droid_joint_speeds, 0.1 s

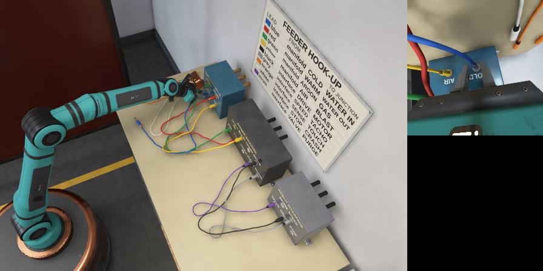R joints -2 23 89 -35 21 43, 1036 -13 62, 76 -18 -62, 23 97 0, 26. Camera 374 -826 1352, 34 40 -85, 79 -62 3

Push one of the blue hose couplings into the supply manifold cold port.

[0.01, -0.30, 0.16, 0.70, 0.02, -0.86, 0.76]
